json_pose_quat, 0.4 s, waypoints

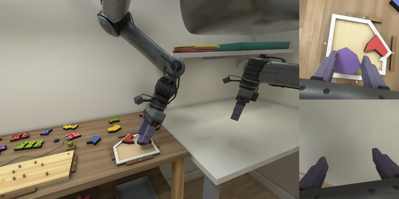R 214 -246 99, 17 12 -98, 57 -82 0, 94. L 263 185 62, 2 47 -88, 100 -3 1, 53. Base. Camera -221 325 365, 90 -32 -29, -35 -94 -4
{"right": {"position": [0.214, -0.246, 0.099], "rotation": [0.032, -0.949, -0.299, -0.097], "gripper": 0.094}, "left": {"position": [0.263, 0.185, 0.062], "rotation": [0.165, -0.697, -0.675, -0.175], "gripper": 0.053}, "base": [0.000, 0.000, 0.000]}

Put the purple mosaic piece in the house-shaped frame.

{"right": {"position": [0.214, -0.245, 0.098], "rotation": [0.033, -0.949, -0.299, -0.098]}, "left": {"position": [0.248, 0.176, 0.052], "rotation": [0.168, -0.685, -0.687, -0.172], "gripper": 0.043}, "base": [0.000, 0.001, 0.000]}
